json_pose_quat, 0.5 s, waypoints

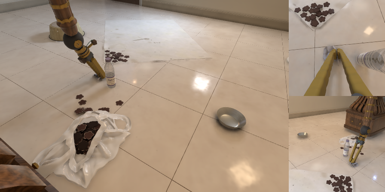R 904 431 26, 45 2 -89, 4 -100 0, 1. Camera 277 -280 632, 65 38 -66, 53 -85 2
{"arm": {"position": [0.904, 0.431, 0.026], "rotation": [0.004, -0.973, -0.018, -0.231], "gripper": 0.001}}

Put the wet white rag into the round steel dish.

{"arm": {"position": [0.902, 0.422, 0.028], "gripper": 0.000}}
